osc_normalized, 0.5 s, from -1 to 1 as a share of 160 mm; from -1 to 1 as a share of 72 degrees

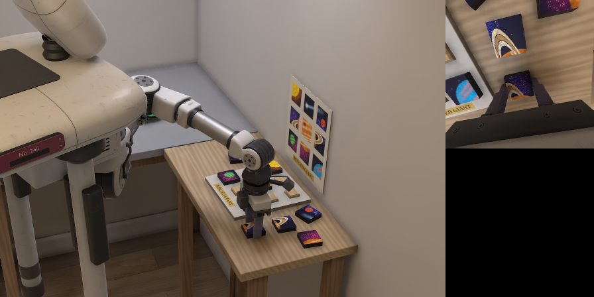R 620 -121 15, 0 1 -100, -42 -91 -1, 48. Camera -448 -1127 1126, 59 62 -51, 73 -68 2

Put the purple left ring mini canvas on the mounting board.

[0.011, 0.011, 0.169, 0.000, 0.000, 0.014, 0.18]
